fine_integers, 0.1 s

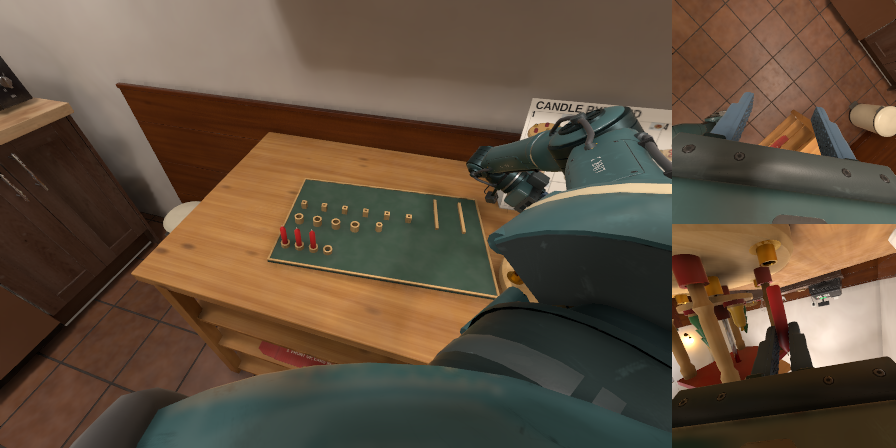R 169 -719 126, -92 -28 -27, 29 -96 1, 13. L 485 273 343, 12 40 -91, 96 -27 0, 70. Base. Head -34 46. Camera 96 -46 550, 57 -39 -72, -56 -83 0
16947,-71933,12580,23443,3389,-17659,1287,48539,27331,34314,-22684,-17184,-4948,6955,0,0,0,-5994,8010

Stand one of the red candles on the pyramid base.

14924,-73020,11587,23765,2742,-17787,965,48523,27325,34305,-22677,-17181,-4944,6955,-8,-6,0,-5990,8010
